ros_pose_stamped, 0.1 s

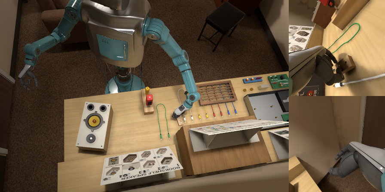R 498 -391 1127, 55 54 -64, 70 -71 0, 20, tips 15 22 124, 16 71 125, 6 43 74. L 310 551 821, 18 18 -97, -71 70 0, 9, tips 18 -29 106, 18 -64 108, 6 -44 74. Base. Camera 805 370 2238, -38 -7 -92, -28 96 4
right_pose: {position: {x: 0.4980, y: -0.3908, z: 1.1271}, orientation: {x: -0.838, y: -0.346, z: -0.392, w: 0.159}}
right_gripper: {position: 0.0197}
right_thumb: {thumb_x: 0.0151, thumb_y: 0.0223, thumb_z: 0.1239}
right_index: {index_x: 0.0156, index_y: 0.0710, index_z: 0.1248}
right_middle: {middle_x: 0.0061, middle_y: 0.0430, middle_z: 0.0742}
left_pose: {position: {x: 0.3096, y: 0.5511, z: 0.8206}, orientation: {x: -0.382, y: 0.915, z: 0.048, w: 0.119}}
left_gripper: {position: 0.0094}
left_thumb: {thumb_x: 0.0176, thumb_y: -0.0294, thumb_z: 0.1064}
left_index: {index_x: 0.0179, index_y: -0.0639, index_z: 0.1079}
left_middle: {middle_x: 0.0064, middle_y: -0.0437, middle_z: 0.0740}
base: {forward: 0.0000, left: 0.0000, turn_left: 0.000}

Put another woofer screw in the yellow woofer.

right_pose: {position: {x: 0.4978, y: -0.3909, z: 1.1272}, orientation: {x: -0.838, y: -0.346, z: -0.392, w: 0.159}}
right_gripper: {position: 0.0198}
right_thumb: {thumb_x: 0.0150, thumb_y: 0.0223, thumb_z: 0.1239}
right_index: {index_x: 0.0155, index_y: 0.0708, index_z: 0.1248}
right_middle: {middle_x: 0.0061, middle_y: 0.0432, middle_z: 0.0745}
left_pose: {position: {x: 0.3096, y: 0.5513, z: 0.8161}, orientation: {x: -0.383, y: 0.915, z: 0.048, w: 0.119}}
left_gripper: {position: 0.0092}
left_thumb: {thumb_x: 0.0176, thumb_y: -0.0291, thumb_z: 0.1063}
left_index: {index_x: 0.0180, index_y: -0.0639, index_z: 0.1078}
left_middle: {middle_x: 0.0064, middle_y: -0.0431, middle_z: 0.0743}
base: {forward: 0.0000, left: 0.0001, turn_left: 0.000}
